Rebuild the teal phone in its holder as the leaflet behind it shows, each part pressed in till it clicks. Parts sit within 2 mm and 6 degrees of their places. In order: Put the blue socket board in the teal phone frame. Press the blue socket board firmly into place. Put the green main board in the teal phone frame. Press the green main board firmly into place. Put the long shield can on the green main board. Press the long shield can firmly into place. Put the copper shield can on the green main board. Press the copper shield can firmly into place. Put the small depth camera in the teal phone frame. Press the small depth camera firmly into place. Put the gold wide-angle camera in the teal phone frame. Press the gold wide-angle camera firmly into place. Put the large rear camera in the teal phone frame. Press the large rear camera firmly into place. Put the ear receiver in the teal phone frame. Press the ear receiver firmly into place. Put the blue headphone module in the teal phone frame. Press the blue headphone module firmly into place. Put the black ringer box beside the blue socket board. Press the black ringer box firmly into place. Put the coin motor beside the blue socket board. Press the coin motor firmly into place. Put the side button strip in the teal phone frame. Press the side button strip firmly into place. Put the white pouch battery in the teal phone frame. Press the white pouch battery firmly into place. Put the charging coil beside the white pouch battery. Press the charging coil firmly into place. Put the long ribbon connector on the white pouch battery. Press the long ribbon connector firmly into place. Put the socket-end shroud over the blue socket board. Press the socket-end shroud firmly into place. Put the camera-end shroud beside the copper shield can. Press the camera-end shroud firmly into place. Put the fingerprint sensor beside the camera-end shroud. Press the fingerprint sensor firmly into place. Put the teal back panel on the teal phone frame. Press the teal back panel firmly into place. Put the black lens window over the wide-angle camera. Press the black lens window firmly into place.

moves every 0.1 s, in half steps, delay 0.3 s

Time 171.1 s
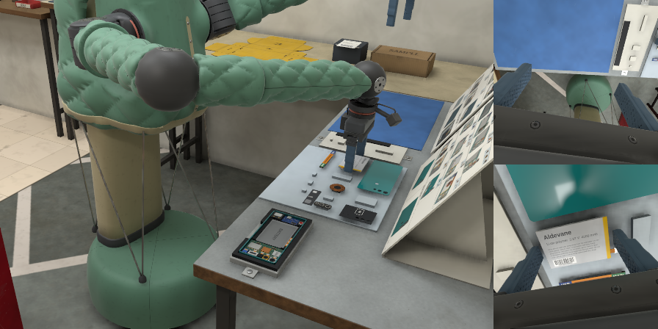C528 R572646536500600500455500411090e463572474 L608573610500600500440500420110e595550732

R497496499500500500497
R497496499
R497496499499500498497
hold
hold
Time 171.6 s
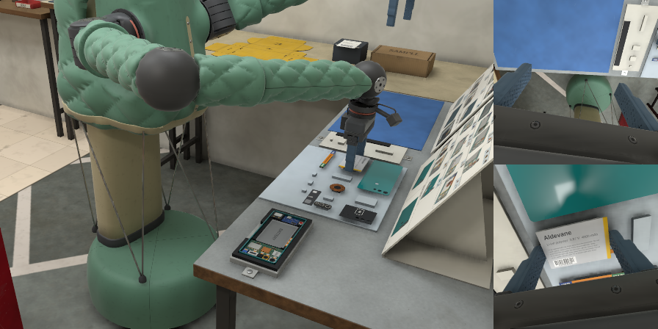C528 R572646536499600500455500411084e463572474 L608573610500600500440500420110e595550731

R498494501
R498490501
R497484499
R496476500
R496474500
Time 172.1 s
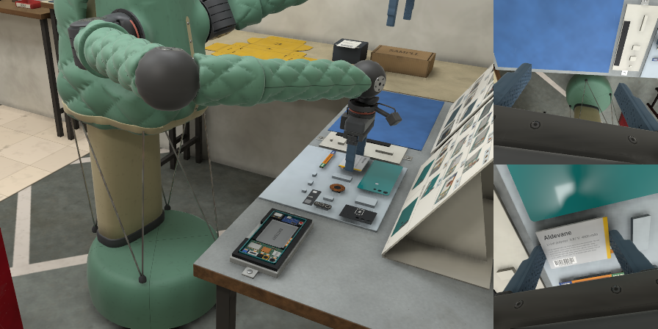C528 R572646536500600500455500411084e463572474 L608573610500600500440500420110e595550731

R497474499
R499482498
R498488501
hold
hold
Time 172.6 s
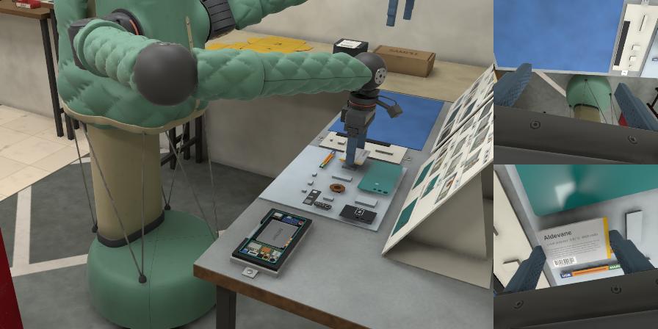C528 R572641536500600500455500411084e462570474 L608573610500600500440500420110e595550732

hold
R489488485
R479480468
R460476444
R447478425e440498473
R435482408e423498468
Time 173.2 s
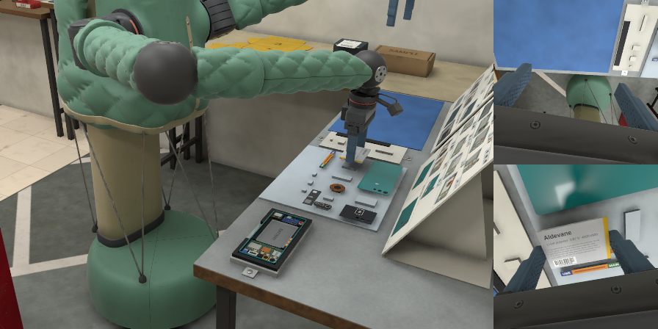C528 R571639535500600499455500411084e461569474 L608573610500600500440500420110e595550731

R432486403
R430488397
R430490397
R430494400e418510479
R430498400e420510482
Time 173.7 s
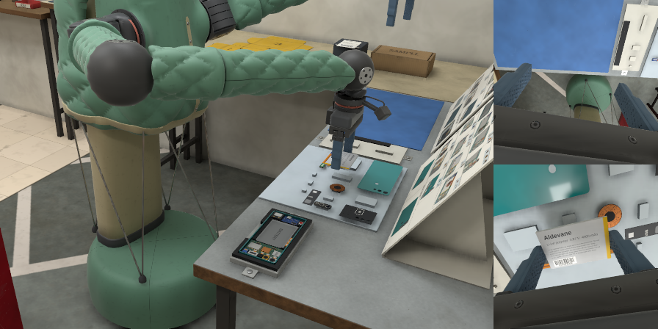C528 R558635515500600500455500411084e442568466 L608573610500600500440500420110e595550731

R428500396e421518484
R429504398e423518487
R431506399e428516491
R432508401e436522494
R437512409e444520496
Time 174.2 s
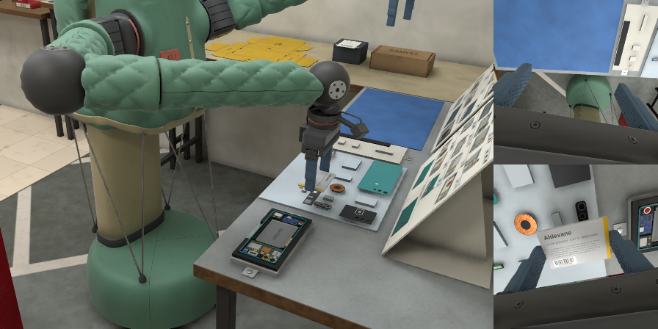C528 R540634488500600500455500411084e416570459 L608573610500600500440500420110e595550732

R446516423e457518498
R459516443500500500500e474514499
R470516460
R480516474
R489516485
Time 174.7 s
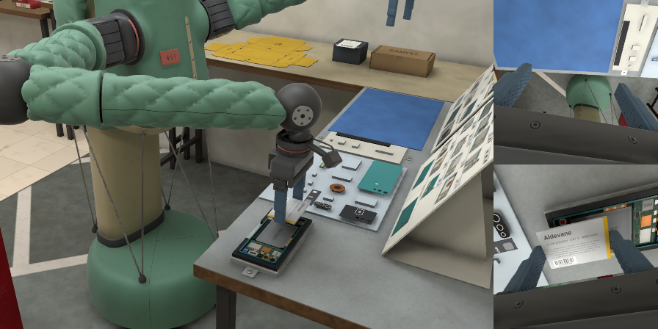C528 R523638463500600500455500411084e396574458 L608573610500600500440500420110e595550732

R495516496
R497512499
R498506501
hold
hold
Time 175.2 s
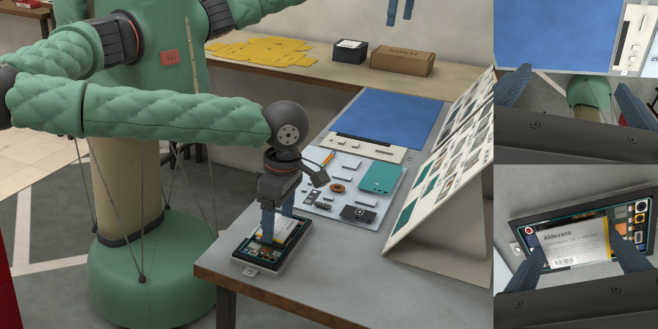C528 R518643456500600500455500411084e392577458 L608573610500600500440500420110e595550732

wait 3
R502496503
hold
R500496504
R499496503
hold
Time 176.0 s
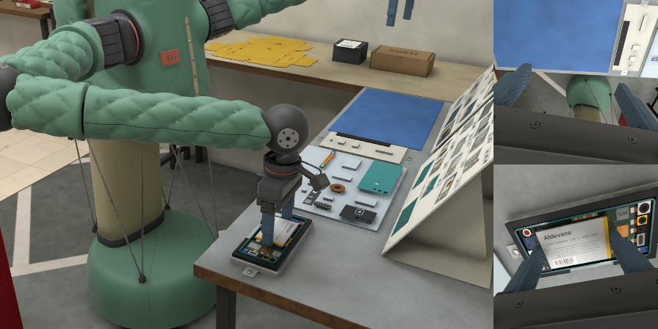C528 R519644456500600500455500411084e392577458 L608573610500600500440500420110e595550732

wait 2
R498498501
R498500501
R498500501
hold
R498498501500500500504
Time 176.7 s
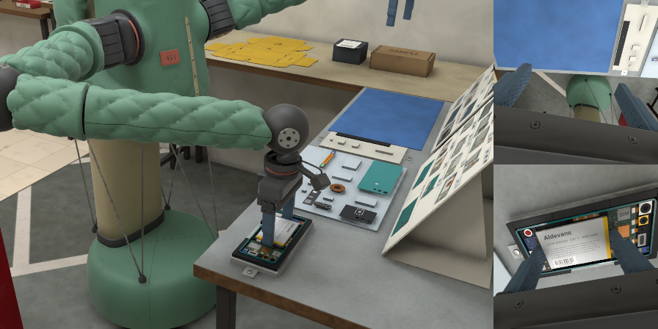C528 R519644456500600500455500411084e392577458 L608573610500600500440500420110e595550732

hold
hold
R499492503
R499488503
hold
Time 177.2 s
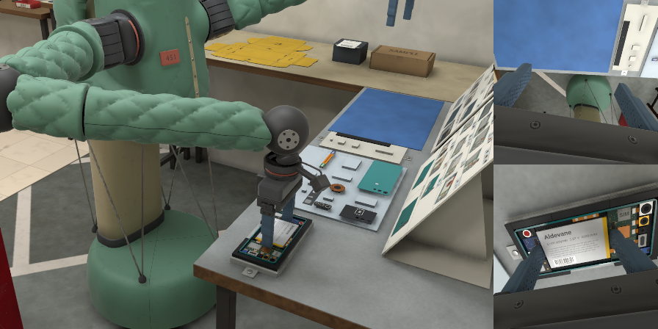C528 R519645456500600500455500411088e392578458 L608573610500600500440500420110e595550732

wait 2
R498498501500500500460
R498498501500502500460
R498498501500502500460
R498496501500500500460
R499496503500500500460
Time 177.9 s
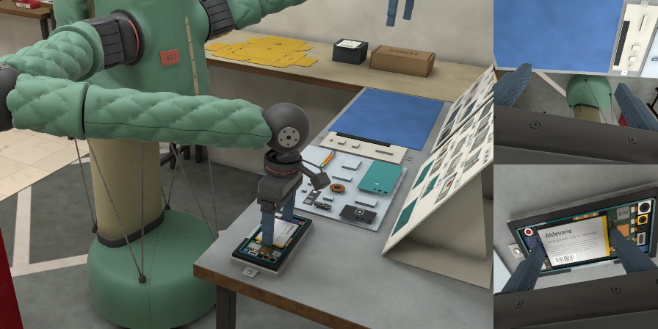C528 R519644456500600500455500411088e392577458 L608573610500600500440500420110e595550732

R499496503500500500460
R499500503500500500460
R498506501500500500474
R498510501
R498510501
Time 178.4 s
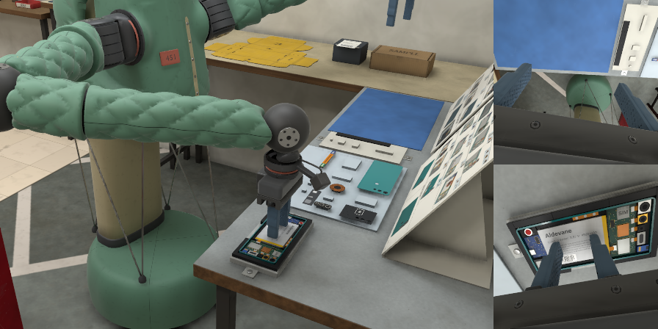C528 R519644456500600500454500411026e392577458 L608573610500600500440500420110e595550732

R498518501
R498522501
R498522501
hold
hold
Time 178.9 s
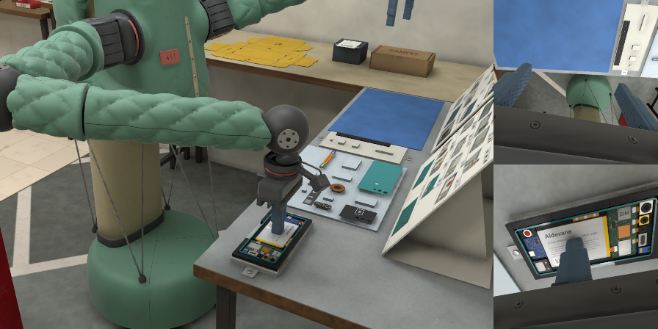C528 R519645456500600500454500411000e392578458 L608573610500600500440500420110e595550731

R499504503
R504484507500500500540
R523460531500500500540e535484500
R543442561500500500540e557472502
R560448586499500498521e574470503
